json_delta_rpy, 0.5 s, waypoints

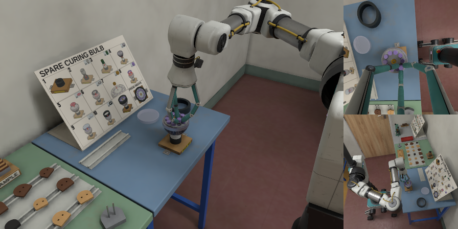R 472 -80 132, 9 -6 -99, -81 58 -11, 12, tips 0 -12 199, 12 6 200, -10 6 199. Base. Camera 100 528 644, 45 -69 -57, -83 -55 0

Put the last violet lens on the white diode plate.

{"arm": {"position": {"x": -0.2, "y": -1.2, "z": -13.9}, "rotation": {"roll": -1.5, "pitch": -0.3, "yaw": 0.0}, "grip": 0.00, "thumb": {"thumb_x": 0.0, "thumb_y": 3.2, "thumb_z": 0.1}, "index": {"index_x": -2.0, "index_y": -0.5, "index_z": -0.5}, "middle": {"middle_x": 1.5, "middle_y": -1.5, "middle_z": -0.5}}, "base": {"forward": -0.1, "left": 0.0, "turn_left": 0.0}}
